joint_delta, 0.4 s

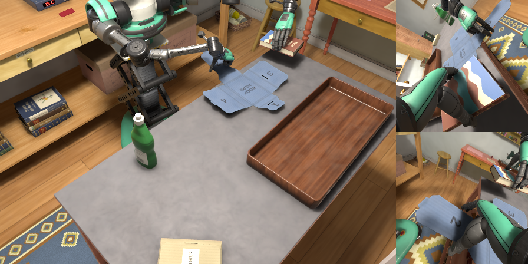R joints 86 -3 -73 56 104 -76 -33, 453 178 980, -25 -1 -97, -4 100 0, 96, tips 15 -12 123, 24 104 125, 6 106 126, -10 40 66, -22 39 60. L joints 94 52 -59 39 103 -94 -89, 579 462 1063, 22 6 -97, -27 96 0, 96, tips 16 18 120, 22 -113 119, 5 -112 123, -11 -111 120, -27 -103 103. Torso joints 245. Base. Camera 1448 -729 1967, -53 41 -74, 61 79 0

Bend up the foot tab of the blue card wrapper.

R527497520501506475519500t500505501i500498500m500498500r500500499l500500500 L500502500504501500502500t494467504i500527507m499519502r500518504l500498498 B500500500
